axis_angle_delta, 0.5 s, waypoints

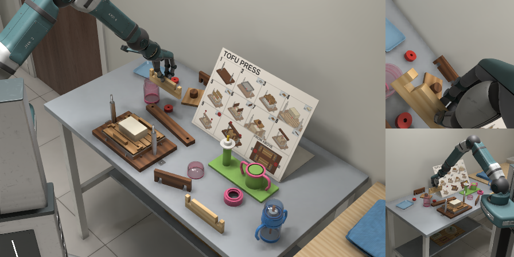R 362 -551 961, -9 -8 -99, 60 -80 1, 7, tips 16 33 125, 21 55 126, 4 55 126. Base. Camera -1294 -282 2137, 74 -17 -65, -21 -98 1

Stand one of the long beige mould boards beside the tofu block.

position: -8.8 7.6 -2.3; rotation: -0.53 0.82 -0.21 3.1; gripper: 0.0; thumb: -0.1 1.6 -0.5; index: -0.1 -0.9 -0.3; middle: 0.0 -0.7 -0.4
base: 0.0 0.0 0.0
